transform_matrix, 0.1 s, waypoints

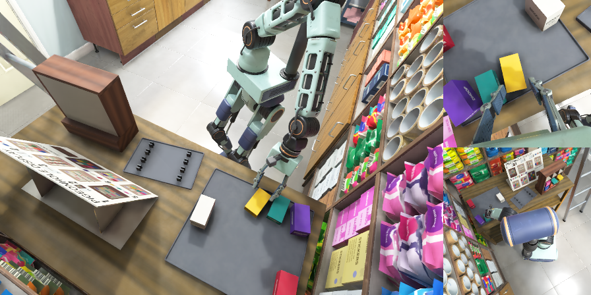R 305 495 901, 36 13 -93, 34 -94 0, 62. Base. Camera 669 684 1656, -35 -46 -82, -85 52 7
matrix: 0.872 0.336 0.355 0.305 0.311 -0.942 0.129 0.495 0.378 -0.002 -0.926 0.901; gripper: 0.062
base: 0.000 0.000 0.000

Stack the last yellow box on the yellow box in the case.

matrix: 0.876 0.341 0.342 0.309 0.316 -0.940 0.131 0.497 0.366 -0.006 -0.931 0.891
